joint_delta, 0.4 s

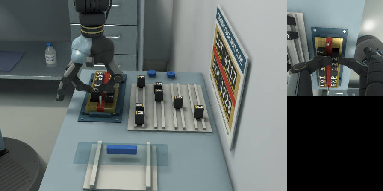R joints -50 56 -46 113 -116 -42 -75, 632 154 47, -1 0 -100, -78 -62 1, 16, tips 0 -21 158, 30 95 176, 0 19 160, -30 96 176. Torso joints 627. Base. Camera 1296 -446 572, -54 66 -52, 77 64 2

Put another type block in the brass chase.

R508501508499505495493485t500505497i500500500m500492496 B500500500
